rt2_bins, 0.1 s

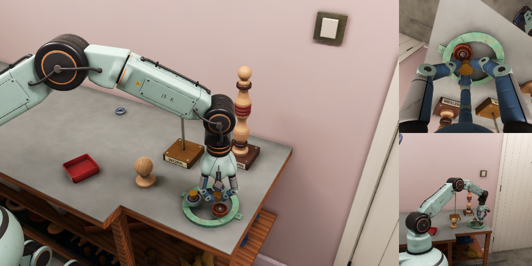R 287 -560 803, 0 0 -100, 10 99 0, 17, tips 0 -16 145, 15 8 146, -14 8 146. Base. Camera -357 -837 1496, 73 37 -57, 44 -90 -2

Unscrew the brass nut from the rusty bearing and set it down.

0 129 129 128 128 128 113 251 128 128 128 128 128 128 128 128 128 128 128 128
